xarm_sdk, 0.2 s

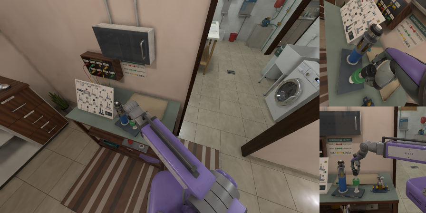R 504 426 201, -1 0 -100, 88 47 -1, 34, tips 14 22 122, 24 71 123, 6 70 122, -8 28 69, -16 31 59. Base. Head 4 49. Camera 33 177 864, 65 4 -76, 7 -100 0
arm.set_servo_cartesian([504.1, 425.7, 201.0, -179.2, -0.1, 118.2])
arm.set_gripper_position(306)
arm.move_thumb(14.2, 21.6, 122.0)
arm.move_index(23.7, 70.6, 122.9)
arm.move_middle(5.9, 69.6, 121.7)
arm.move_ring(-8.1, 28.5, 68.7)
arm.move_little(-16.0, 30.6, 58.8)
base.move(0.0, 0.0, 0.0)
head.move(3.9, 49.0)

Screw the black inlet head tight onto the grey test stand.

arm.set_servo_cartesian([504.4, 425.7, 200.6, -179.6, 0.5, 92.2])
arm.set_gripper_position(171)
arm.move_thumb(18.1, 33.4, 118.9)
arm.move_index(23.5, 66.0, 121.8)
arm.move_middle(5.9, 66.8, 120.9)
arm.move_ring(-8.1, 28.4, 64.7)
arm.move_little(-16.0, 30.6, 56.8)
base.move(-0.1, -0.2, 0.0)
